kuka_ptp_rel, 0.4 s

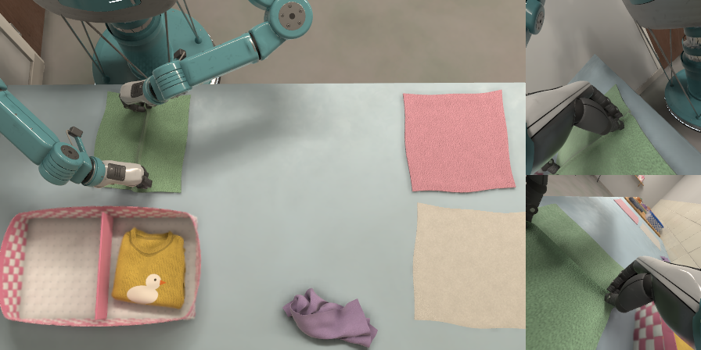R joints 84 -2 -89 44 106 -52 -51, 570 86 798, 0 1 -100, 7 100 1, 0, tips 15 42 122, 17 58 125, 4 55 125. L joints 64 49 -76 118 82 -56 -33, 376 99 799, 0 0 -100, 7 100 0, 0, tips 15 -38 125, 21 -52 126, 4 -51 125. Torso joints 242. Base. Camera 859 390 2042, -23 0 -97, 1 100 0

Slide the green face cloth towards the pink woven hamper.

R: PTP_REL {A1 2.22, A2 1.30, A3 0.53, A4 3.22, A5 -0.58, A6 -1.32, A7 3.03}
R: SET_index({index_x 0.1, index_y -1.9, index_z -0.6})
L: PTP_REL {A1 2.05, A2 0.62, A3 1.51, A4 2.21, A5 1.70, A6 -2.17, A7 1.99}
